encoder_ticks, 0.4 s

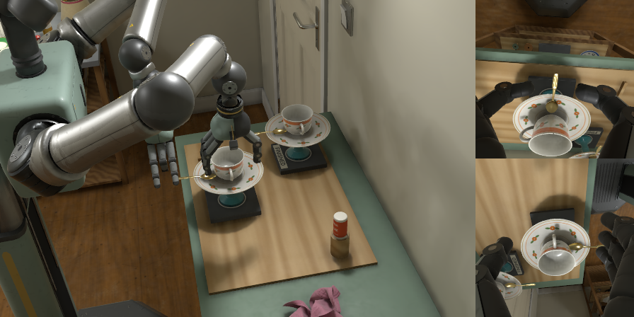R joints 127 28 -113 112 -70 31 -7, 468 -105 249, -5 6 -100, -100 1 5, 104, tips 0 -61 145, 23 60 147, 0 60 147, -23 60 146. L joints 120 12 -100 136 -66 18 124, 305 16 188, 0 0 -100, 1 100 0, 44, tips 0 32 129, 23 -102 129, 0 -30 130, -23 -100 132. Torso joints 699. Base. Camera 350 -1281 1153, 9 79 -61, 98 -17 -8
3490,2368,763,3320,1248,2403,1974,104,0,-61,145,23,60,147,0,60,147,-23,60,146,3415,2189,911,3592,1293,2250,3457,44,0,32,129,23,-102,129,0,-30,130,-23,-100,132,699,0,0,2048

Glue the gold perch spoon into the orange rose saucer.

done
